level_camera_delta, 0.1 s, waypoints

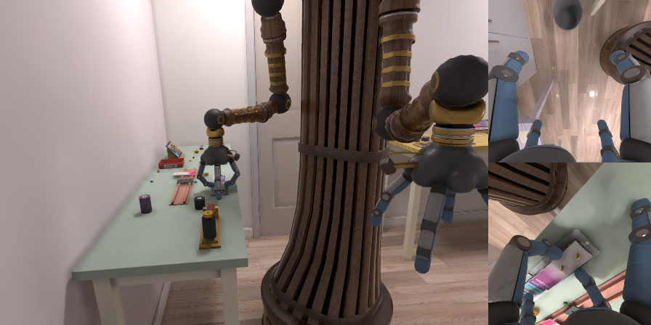R -123 426 1146, 0 100 1, -100 0 -8, 39, tips 0 -31 163, 137 0 165, 0 27 162, -137 0 165. L 353 299 494, 0 100 0, -74 0 67, 195, tips 0 110 179, 110 0 179, 0 -110 179, -110 0 179. Base. Camera 445, -1 27 96, 100 4 0

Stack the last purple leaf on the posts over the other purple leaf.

R500502500500500500496t500502498i500500500m500498499r501500500 L499500500 B500500500
